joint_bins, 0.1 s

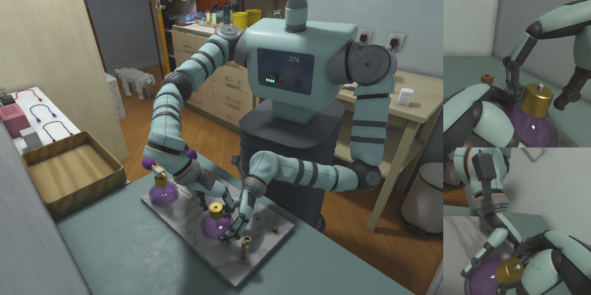R joints 86 17 -62 46 135 -89 -43, 553 53 100, -3 -1 -100, -31 95 0, 40, tips 13 13 104, 18 66 105, 4 66 105. L joints 29 19 -41 106 -1 -82 151, 552 62 48, 65 -54 -53, -64 -77 1, 78, tips 13 13 102, 18 -77 106, 4 -78 106. Torso joints 225. Base. Camera 897 349 591, -65 -51 -57, -59 81 -4

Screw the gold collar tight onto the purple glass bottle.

131 122 130 114 132 117 119 126 128 128 128 128 128 128 128 128 128 128 128 128 128 128 128 128 197 128 128 128 128 128 128 128 128 128 128 128 128 128
